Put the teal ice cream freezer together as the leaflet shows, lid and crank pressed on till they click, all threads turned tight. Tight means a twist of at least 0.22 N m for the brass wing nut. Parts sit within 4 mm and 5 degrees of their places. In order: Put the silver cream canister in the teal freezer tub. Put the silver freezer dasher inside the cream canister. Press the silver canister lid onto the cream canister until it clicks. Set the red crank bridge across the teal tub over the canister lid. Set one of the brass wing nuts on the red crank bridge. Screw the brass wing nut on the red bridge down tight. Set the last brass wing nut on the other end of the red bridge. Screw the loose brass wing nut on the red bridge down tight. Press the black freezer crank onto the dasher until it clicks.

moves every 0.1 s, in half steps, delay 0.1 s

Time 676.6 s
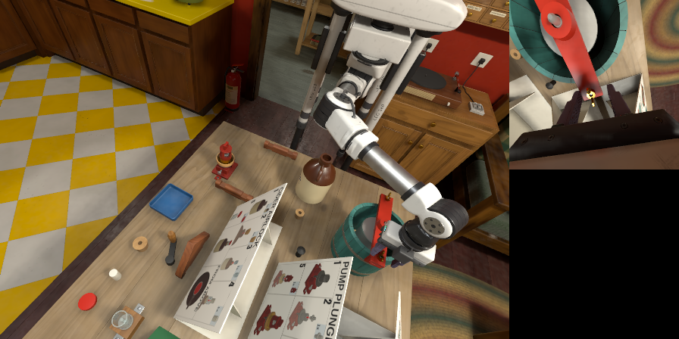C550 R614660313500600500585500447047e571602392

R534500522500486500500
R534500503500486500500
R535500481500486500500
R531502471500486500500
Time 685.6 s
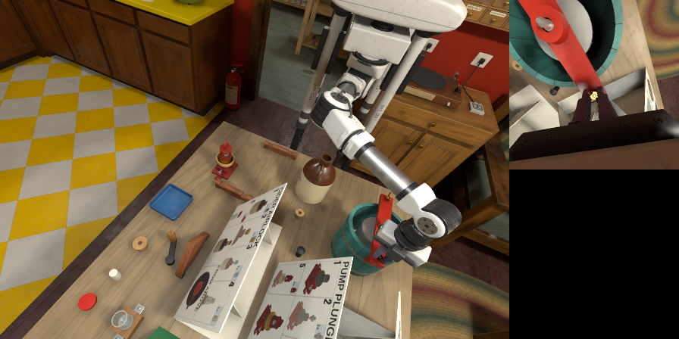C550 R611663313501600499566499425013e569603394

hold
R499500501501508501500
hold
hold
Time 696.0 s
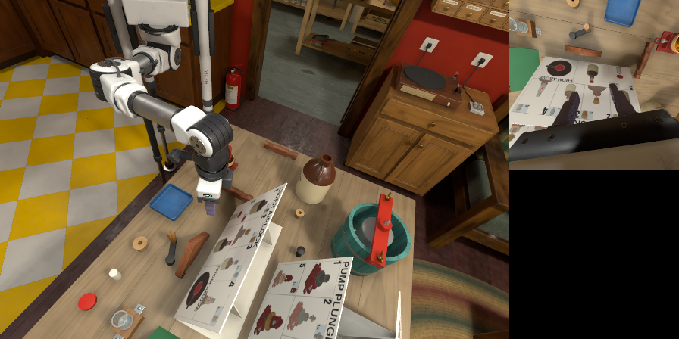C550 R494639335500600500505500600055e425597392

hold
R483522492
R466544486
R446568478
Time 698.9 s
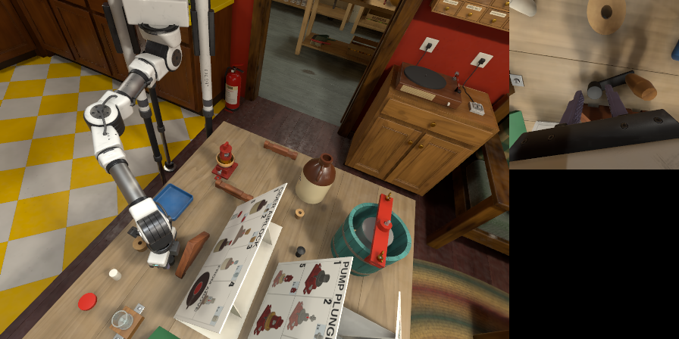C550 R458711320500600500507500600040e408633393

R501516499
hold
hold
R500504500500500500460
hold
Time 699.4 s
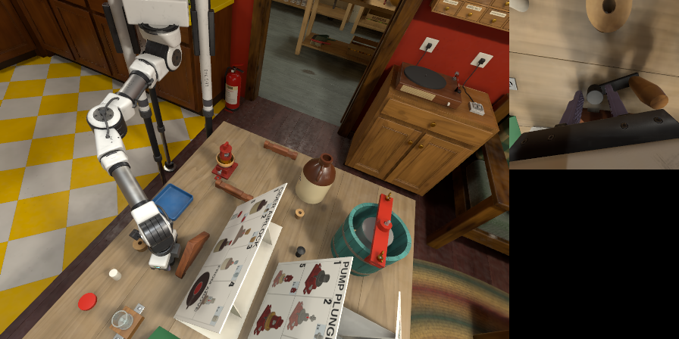C550 R458713320500600500507500600040e408634393

hold
hold
hold
hold
hold
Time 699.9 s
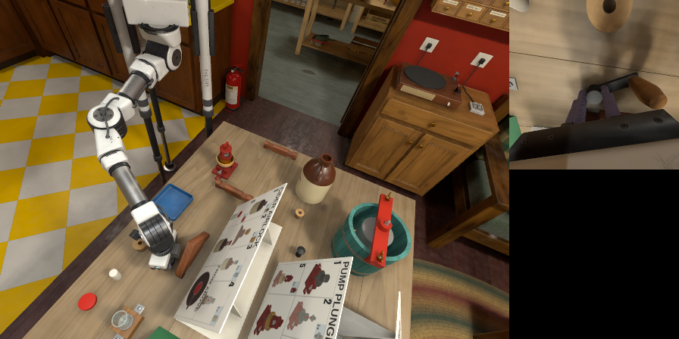C550 R458713320500600500507500600027e408634393

hold
R501476501
R501446501
R499412499
R494398500500502500500
R479398499500508500500
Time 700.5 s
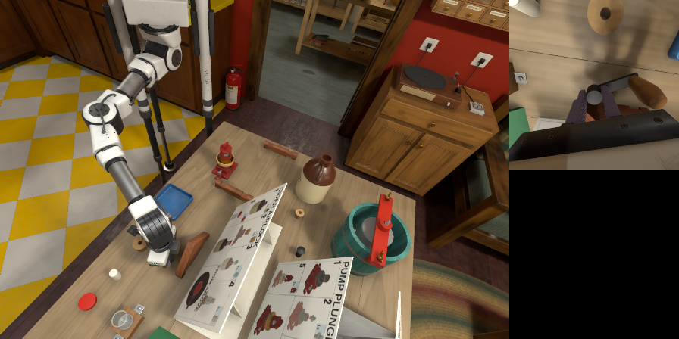C550 R458698320500600500507500600027e405627393

R459406496500516500500
R436418494503526500500
R424424492503530500500
R415430492500534500500
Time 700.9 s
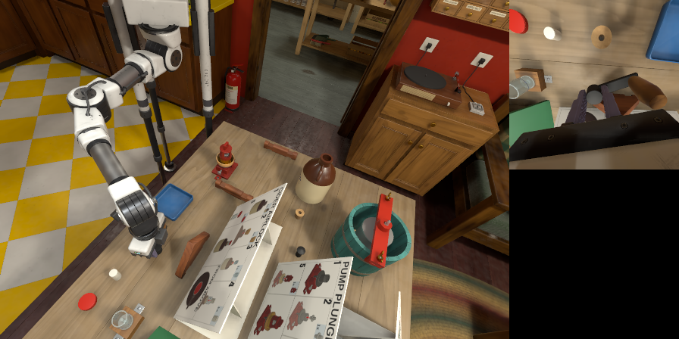C550 R447681319500600500522500597027e398618395

R414430494500534500500
R414428494500534500500
R415428492501532501500
R415430492501532501500
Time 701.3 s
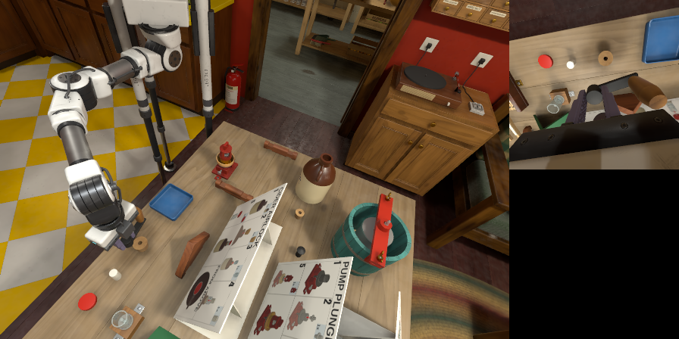C550 R432668318500600500542500591027e389610399

R416428494500534500500
R414430494500534500500
R415430492500534500500
R416430494500532500500
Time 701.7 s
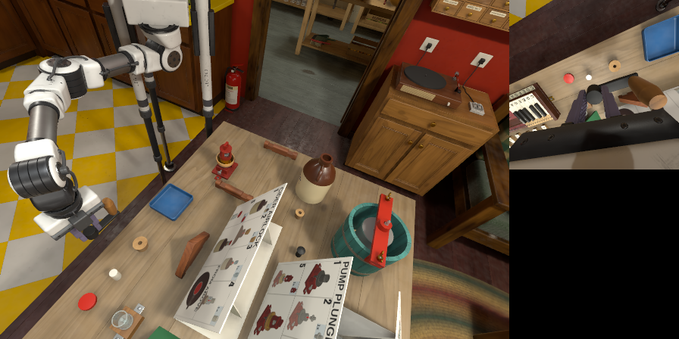C550 R414654317500600500562500578027e385603403

R421434492500530500500
R435446495500524500500
R453462496501518501500
R476480499501510501500
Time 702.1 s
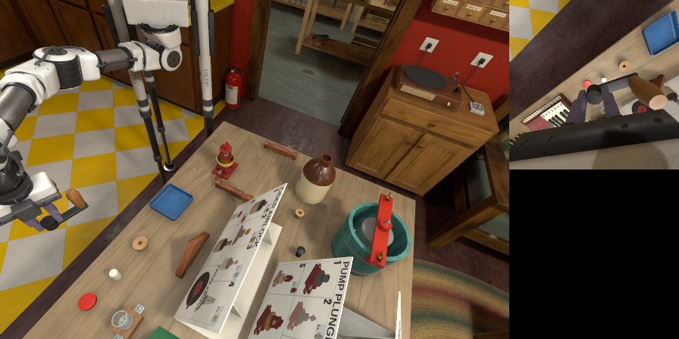C550 R400642316501600500576500565027e385598404

R492492500
hold
hold
B498502503
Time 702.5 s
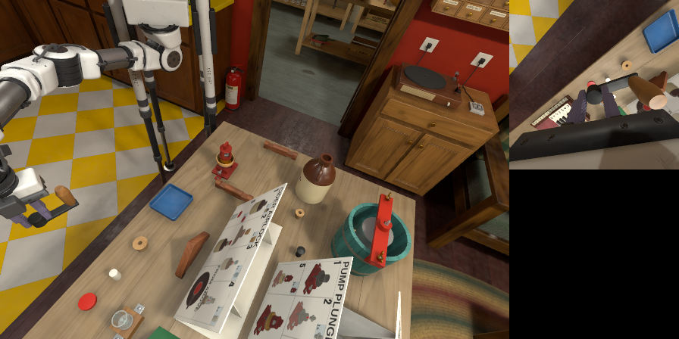C550 R398640316500600500578500563027e386598404

B493506511
B485513524
B477521539
B470527551
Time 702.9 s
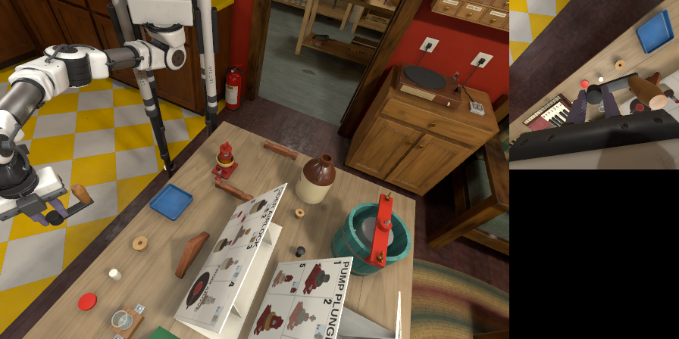C550 R414641321500600501574499567027e397598408

B464532561
B459535568
B455538574
B452539577
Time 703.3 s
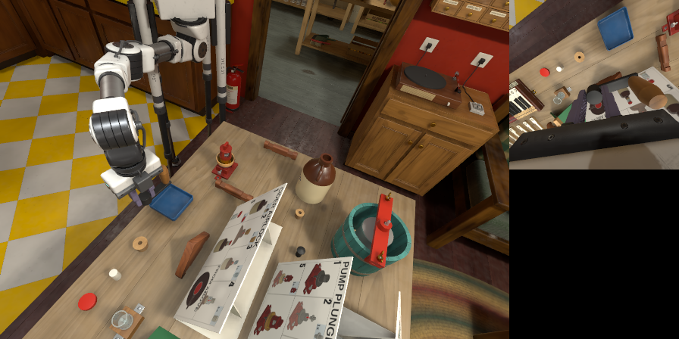C550 R465641342500600500560500580027e432598425

B452540578
B454538576
B457536572
B461533565
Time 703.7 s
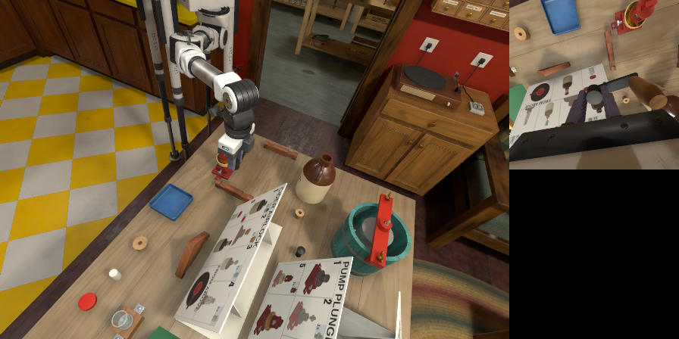C550 R517640378500600500542500591027e467598452

B467529555
B474523544
B482516532
B490509518
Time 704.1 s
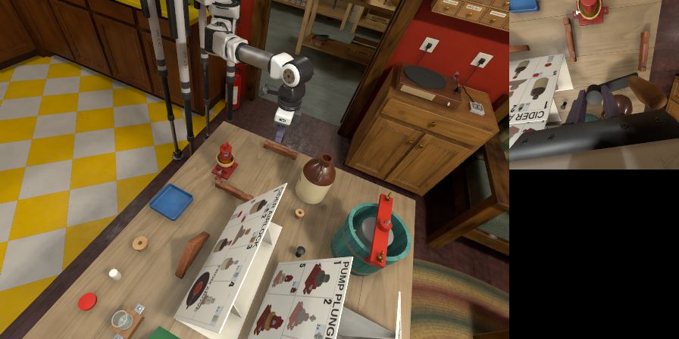C550 R545640406500600500529500596027e485598472

B498504506
B505503498
B512507495
B519512493
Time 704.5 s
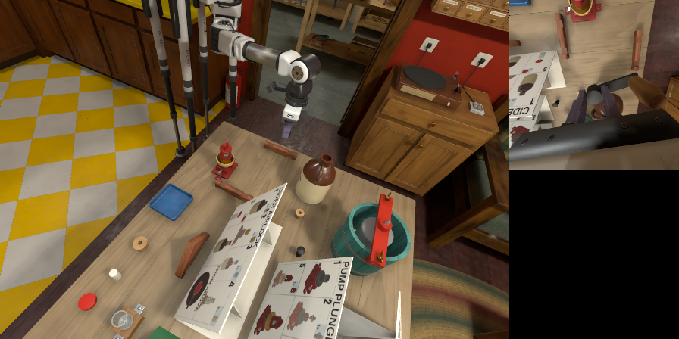C550 R547640407500600500529500596027e488598473

B526517492
B532521490
B538525487
B544528485
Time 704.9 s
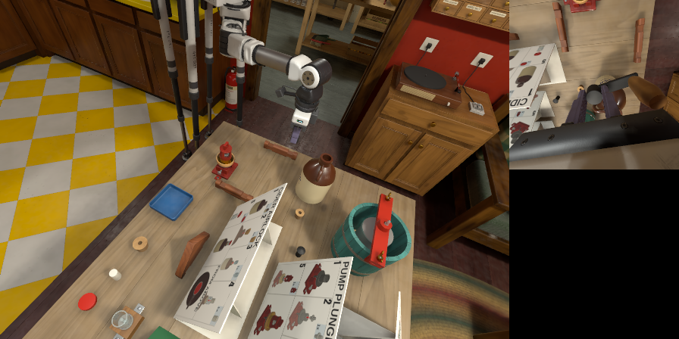C550 R556640401500600500532500595027e498598468

B549531483
B553533482
B557535481
B560537480
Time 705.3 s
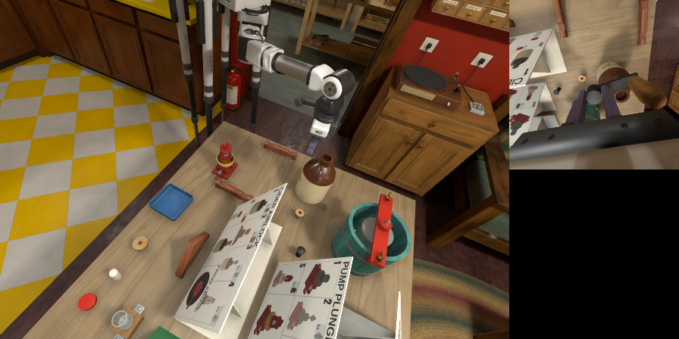C550 R570640389500600500536500593027e516598460

B563539479
B564540478
B565541478
B565541478
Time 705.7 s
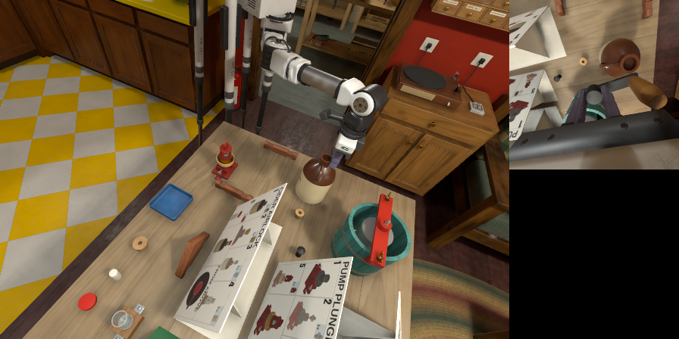C550 R587640375500600500542500591027e536598448

B565540478
B564539479
B562538480
B558536481
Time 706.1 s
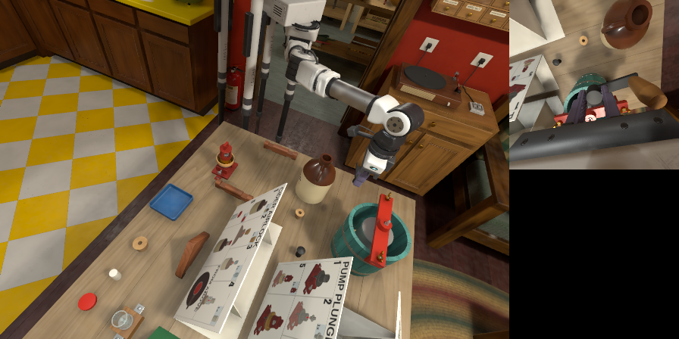C550 R602641359500600500547500588027e557598436

B554534481
B550532483
B546529484
B541525487
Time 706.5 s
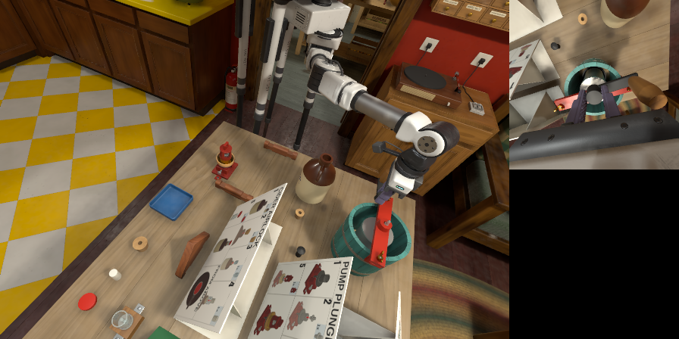C550 R614640346500600500552500586027e572598424

B535521488
B528518491
B521514492
B514509495
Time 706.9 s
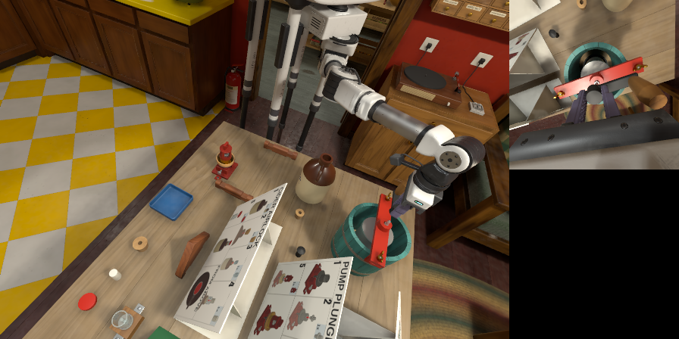C550 R621641338500600500554500584027e581598418

B507505497
hold
hold
hold
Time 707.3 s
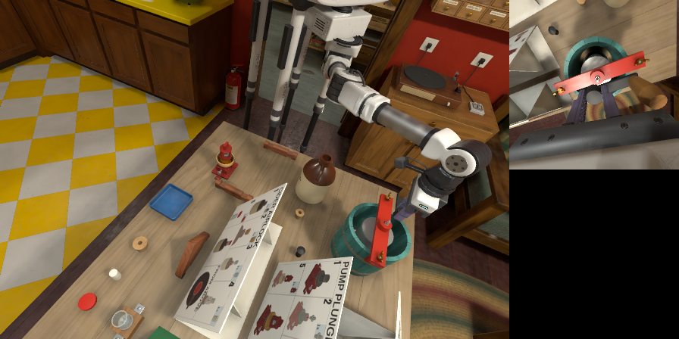C550 R621640337500600500554500584027e582598417

hold
hold
R504504504
R507510507
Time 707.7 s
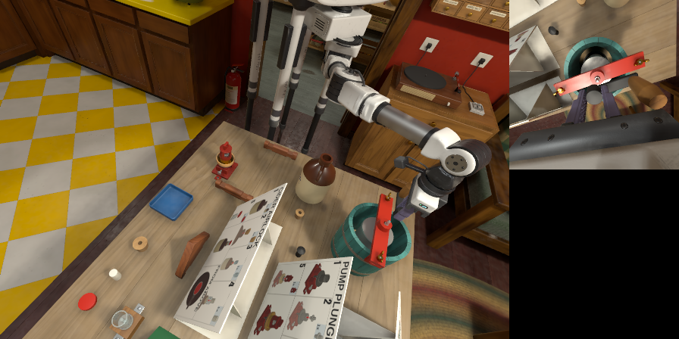C550 R622641337500600500554500584027e582598417

R507510507
R504506504
hold
R501500501
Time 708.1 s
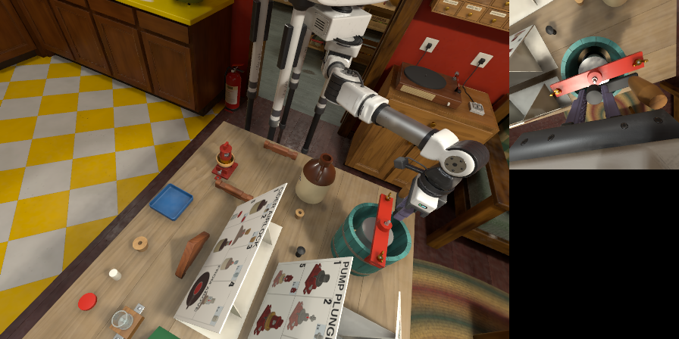C550 R623642338500600500554500584027e581599417

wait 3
R501520501
R500540503
R500546503
R500538503
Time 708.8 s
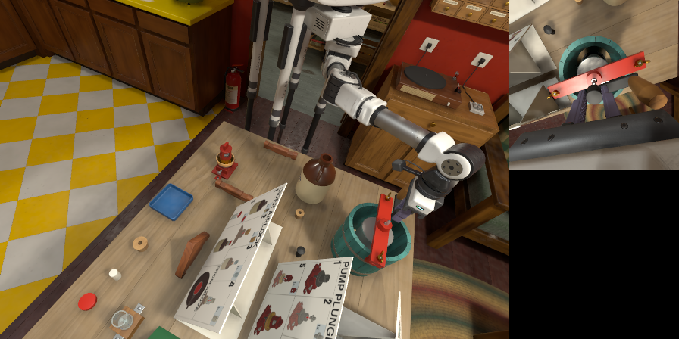C550 R623648338500600500555500584027e579602416

R500532503
R499532501
R500532500
R501534501
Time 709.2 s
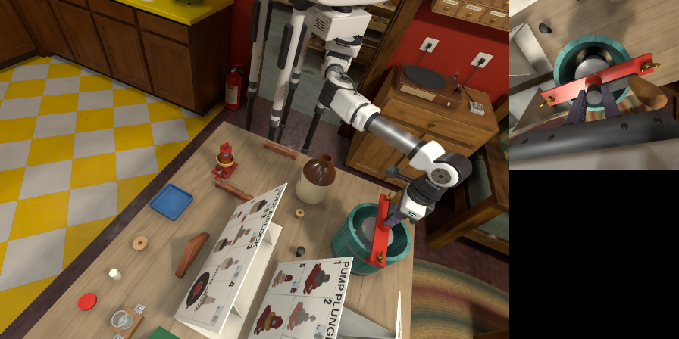C550 R623654338500600500555500584027e578605416

R500530500
R500538500
R501540499
hold
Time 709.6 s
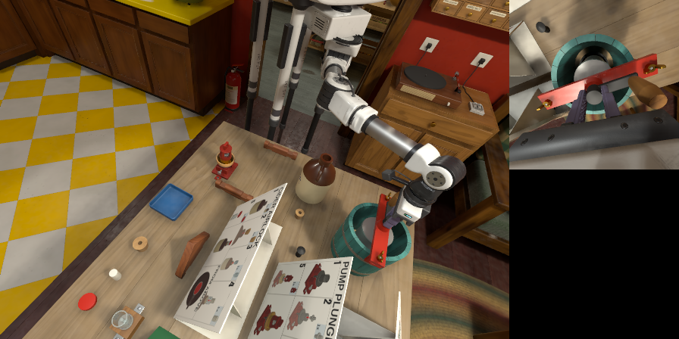C550 R623656338500600499555500584027e577605416

hold
R503522500
R503510500501500501523
R501506499
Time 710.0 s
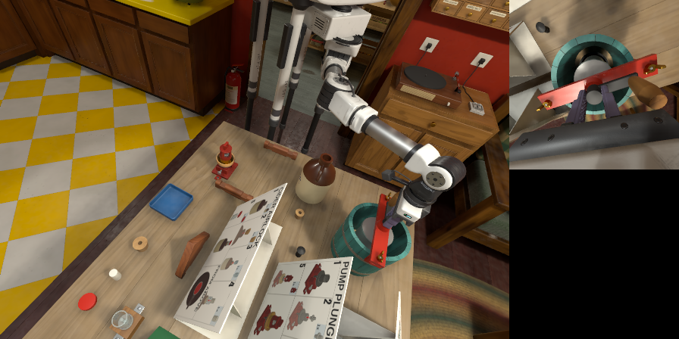C550 R623656338500600500555500584027e578605416

R501506499500500500500
hold
hold
R504506504
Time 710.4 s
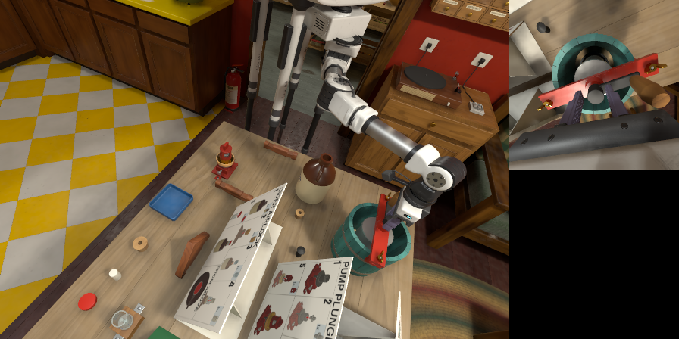C550 R622656338500600500555500584050e577605416

R503502503
R501476501
R500444500
R500408500
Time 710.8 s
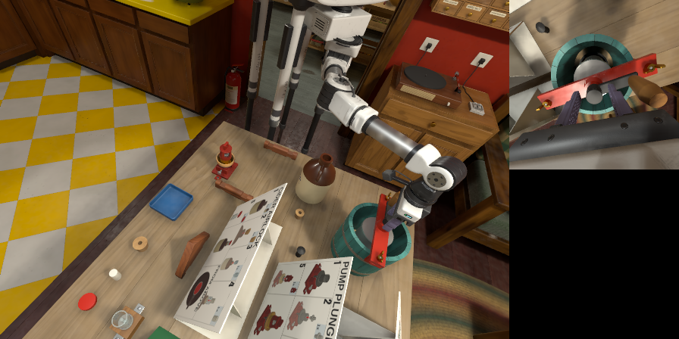C550 R623653338500600500555500584050e578603417

R499394504500500500513
R497398520
R495416540500500500526
R493440552
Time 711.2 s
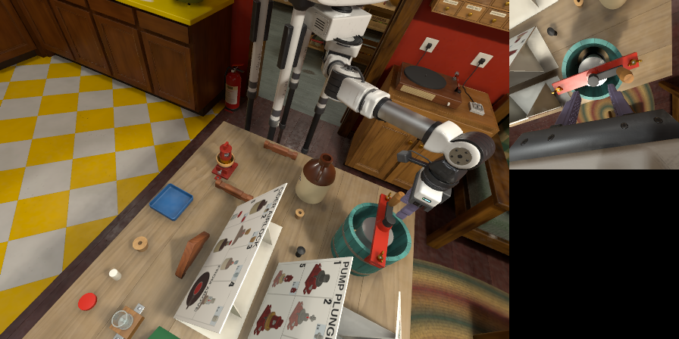C550 R623633341500600500555500584050e578593419

R491462552500500500524
R495482537
R497492520
R500496508
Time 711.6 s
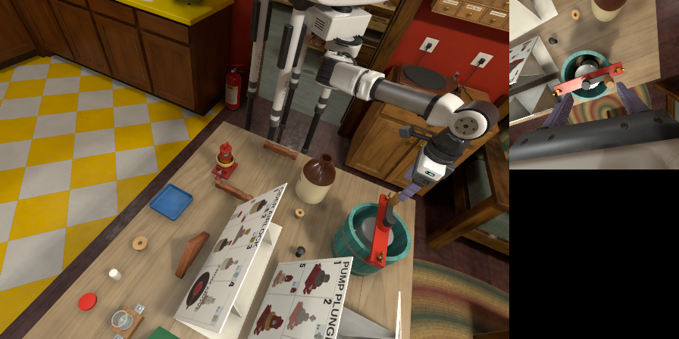C550 R621626350500600499555501584080e571589423

R500498506
hold
hold
hold
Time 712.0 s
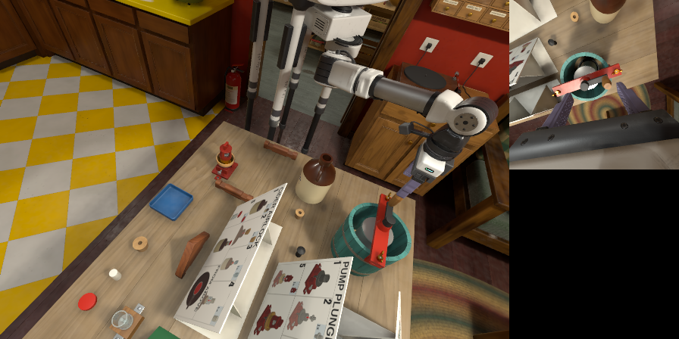C550 R621626351500600500555500584080e571589423

hold
hold
hold
hold
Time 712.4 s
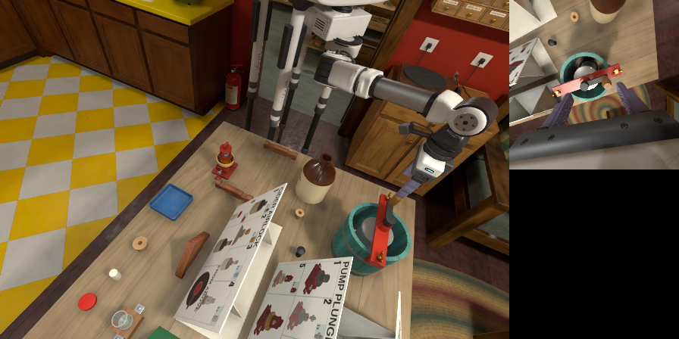C550 R621626351500600500554500584080e571589423

hold
hold
hold
hold
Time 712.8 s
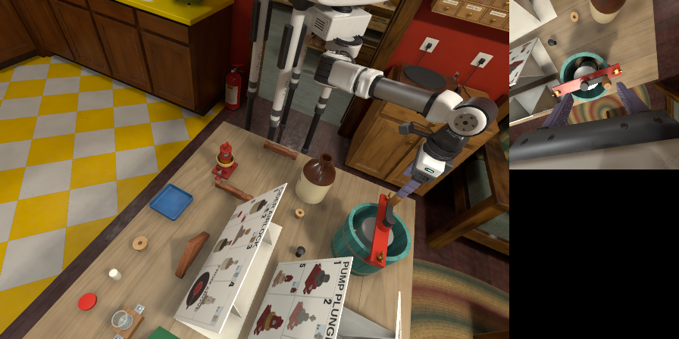C550 R621626351500600500554500584080e571589423

done
